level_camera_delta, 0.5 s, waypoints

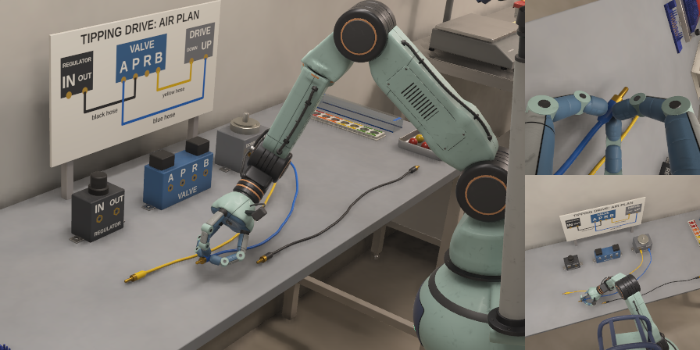R -33 872 1514, -46 62 -64, -88 -39 26, 9, tips 0 -15 132, 8 4 129, -11 8 132. Base. Camera 1769, 4 41 91, 100 -9 0

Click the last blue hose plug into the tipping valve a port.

R486484565500543500491t500508495i500500501m508489491 B499500500
